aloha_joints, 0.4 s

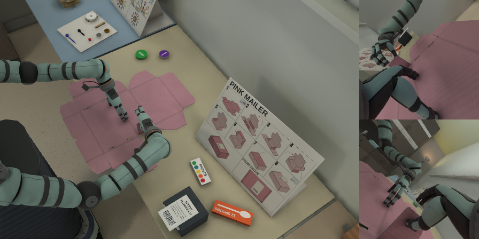R joints 44 24 -11 58 130 -85 -59, 574 -107 77, 12 64 -76, 14 74 65, 45, tips 12 10 104, 18 67 105, 3 68 105. L joints 49 17 -30 72 88 -86 -24, 526 19 13, 1 -3 -100, -14 99 -3, 81, tips 13 11 102, 18 -89 104, 3 -90 105. Torso joints 249. Base. Camera 289 -826 1207, 30 47 -83, 84 -54 0
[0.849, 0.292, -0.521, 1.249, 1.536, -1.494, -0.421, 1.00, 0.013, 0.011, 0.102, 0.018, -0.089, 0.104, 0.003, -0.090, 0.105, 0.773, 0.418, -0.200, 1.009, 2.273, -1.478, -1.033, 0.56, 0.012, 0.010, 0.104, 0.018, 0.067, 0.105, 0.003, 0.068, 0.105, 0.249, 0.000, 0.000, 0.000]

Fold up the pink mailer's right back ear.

[0.845, 0.279, -0.525, 1.211, 1.525, -1.480, -0.446, 0.91, 0.013, 0.005, 0.103, 0.018, -0.090, 0.104, 0.003, -0.086, 0.107, 0.867, 0.341, -0.278, 0.894, 2.192, -1.484, -1.054, 0.53, 0.013, 0.013, 0.104, 0.018, 0.067, 0.105, 0.003, 0.068, 0.105, 0.248, 0.000, 0.000, 0.000]
